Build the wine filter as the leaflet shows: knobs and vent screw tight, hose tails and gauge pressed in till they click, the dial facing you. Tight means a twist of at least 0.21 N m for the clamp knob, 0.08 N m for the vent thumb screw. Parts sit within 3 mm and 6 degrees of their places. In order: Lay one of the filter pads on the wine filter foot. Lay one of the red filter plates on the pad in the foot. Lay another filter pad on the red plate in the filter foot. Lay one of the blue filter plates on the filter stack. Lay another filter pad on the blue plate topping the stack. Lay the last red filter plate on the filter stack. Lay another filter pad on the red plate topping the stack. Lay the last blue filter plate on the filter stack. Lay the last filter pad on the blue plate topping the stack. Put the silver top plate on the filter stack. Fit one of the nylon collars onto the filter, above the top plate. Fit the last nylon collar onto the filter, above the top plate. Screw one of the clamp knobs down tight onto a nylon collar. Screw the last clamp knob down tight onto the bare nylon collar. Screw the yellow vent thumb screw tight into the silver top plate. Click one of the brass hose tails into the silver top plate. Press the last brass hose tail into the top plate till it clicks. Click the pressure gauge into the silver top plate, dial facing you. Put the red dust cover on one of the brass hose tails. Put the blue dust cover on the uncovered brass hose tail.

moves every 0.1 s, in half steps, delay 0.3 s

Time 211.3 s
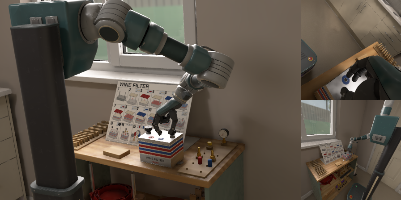C515 R507636620499600498401500512026t520534622i524575625m506574625r490540566l479539560e546561548

R498498552t489490499
R528502539t495489500
R542500513t508496502
R538498482t513501502
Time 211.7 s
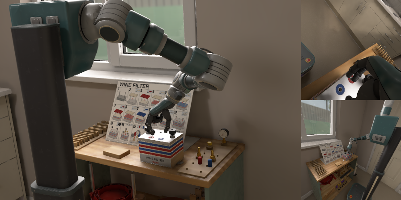C515 R500636624500600499401500511037t503523623i524575625m506574625r490540566l479539560e544563550

R529498464t512503501
R523502470t509503500
R520504482t510504500
R511502495
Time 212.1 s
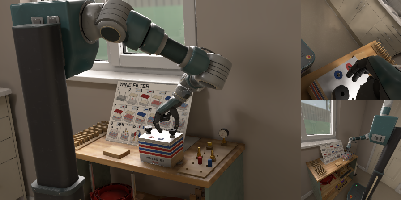C515 R509636625499600499401500511044t507516624i524575625m506574625r490540566l479539560e544562552

Rt500501500
R498500501
hold
R496498498
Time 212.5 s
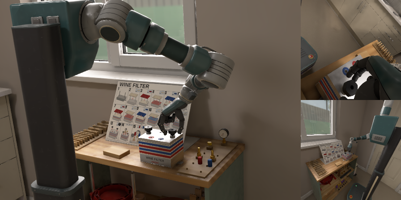C515 R512637622499600499401500511041t517519624i524575625m506574625r490540566l479539560e546561549

R488494500
R478492500500502500500e503494501
R468492488
R459496474t500501500
R450498485t501505500
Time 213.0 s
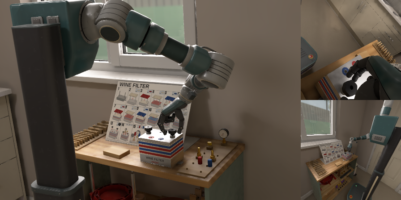C515 R512637622500600499401500511041t515519624i524575625m506574625r490540566l479539560e546561549

R449498510t501509500
R466498536t499510500
R494500549t496509499
R525500541t491505499
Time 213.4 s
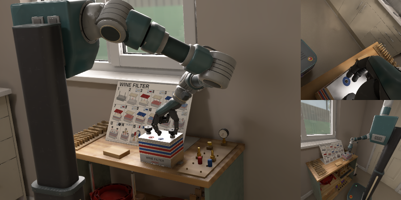C515 R505636619500600499401500512048t516512625i524575625m506574625r490540566l479539560e546560547

R545500518t491498500
R546502486t494493501
R534502461t498489501
R504502447t503488502
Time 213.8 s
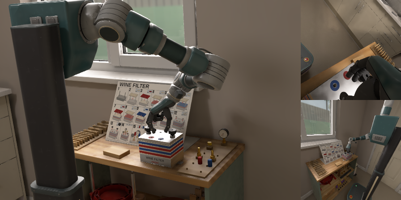C515 R502636627499600499401499512032t517528623i524575625m506574625r490540566l479539560e543563554

R474502450t510490502
R452502474t514498502
R447502506t514508501
R464500536500500500500t508512500e489512534
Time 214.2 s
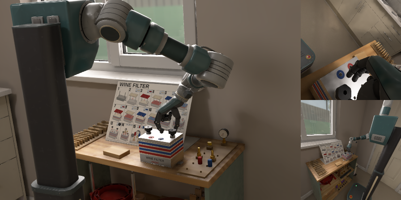C515 R509636623500600500401500512043t502517623i524575625m506574625r490540566l479539560e546561549

R491498552t501514499e490508543
R523498542t496511499
R544500524t489504500
R548502490t488495501
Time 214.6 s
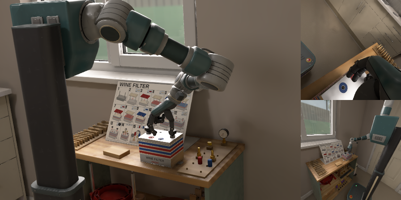C515 R501636622500600498401500512048t525512625i524575625m506574625r490540566l479539560e545562550

R538502463t489486503
R514502448t494478504
R490504449t501472505
R473506470t505468506
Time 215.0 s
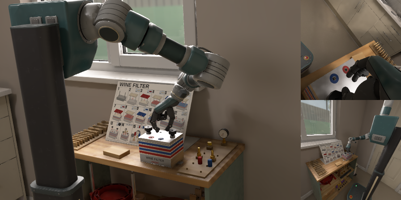C515 R505636628499600499401499512022t518538620i524575625m506574625r490540566l479539560e544562553

R471506495t509466505
R484506527t512468503
R505508544t512473501
R531510537t508476500
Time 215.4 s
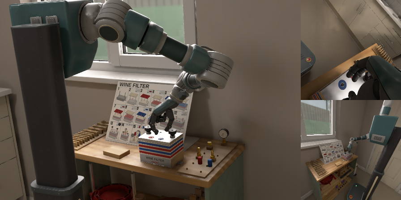C515 R503635621499600500401499511027t506533621i524575625m506574625r490540566l479539560e546561548

R553510518t499477500
R559510488t495474501
R552510463t493467501
R529510450t490460501e516480463
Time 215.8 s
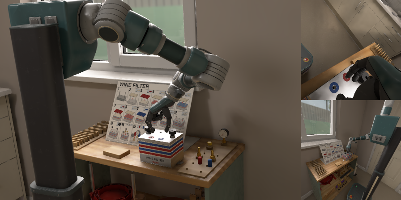C515 R501635627499600499401499512037t526522623i524575625m506574625r490540566l479539560e543563553

R507510452t492453501
R489512476t494451500
R479510509t493459498
R474502536t498506500
